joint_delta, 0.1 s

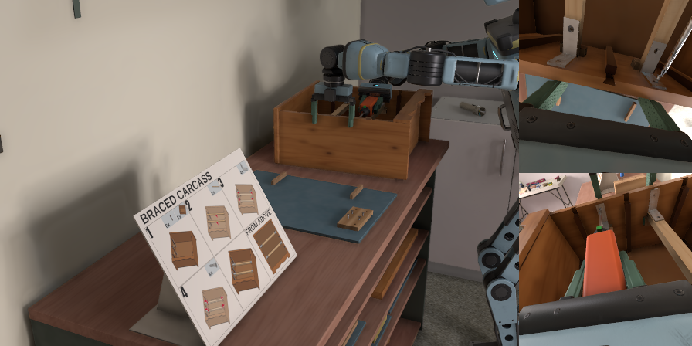R joints 93 40 -85 97 -57 28 -51, 537 -18 172, 19 90 -39, 98 -20 0, 42. L joints 115 15 -98 50 -83 89 -67, 642 159 176, 1 1 -100, -98 20 -1, 110. Torso joints 466. Base. Camera 451 2079 750, 21 -91 -36, -98 -21 -2

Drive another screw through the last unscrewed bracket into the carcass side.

R499499501499500496501490 L500500500500500500501501 B500500500
